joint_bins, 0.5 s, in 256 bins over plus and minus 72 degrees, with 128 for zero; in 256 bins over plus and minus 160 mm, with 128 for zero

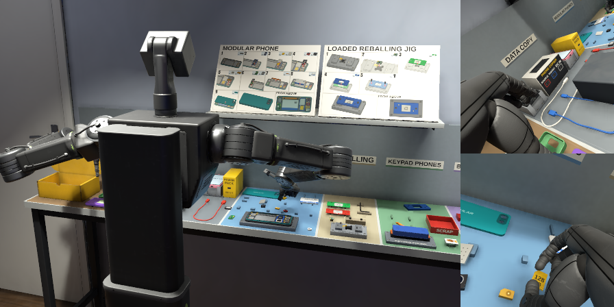R joints 65 60 -93 103 23 -43 103, 569 -254 49, 21 30 -93, 93 -36 10, 7, tips 15 25 90, 15 52 92, 6 37 53, -9 34 48, -18 34 43. L joints 132 117 -131 109 115 -57 -44, 386 421 171, 15 -30 -94, -81 51 -29, 81, tips 13 10 103, 18 -89 104, 3 -89 105, -11 -90 102, -24 -88 86. Torso joints 769. Base. Camera -995 -499 667, 92 28 -26, 29 -96 0

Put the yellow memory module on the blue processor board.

127 155 118 154 138 150 101 0 128 128 128 128 128 128 128 128 128 128 129 127 128 129 127 128 128 128 128 128 128 128 255 128 128 128 128 128 128 128 128 128 128 128 128 128 128 128 129 128 128 128
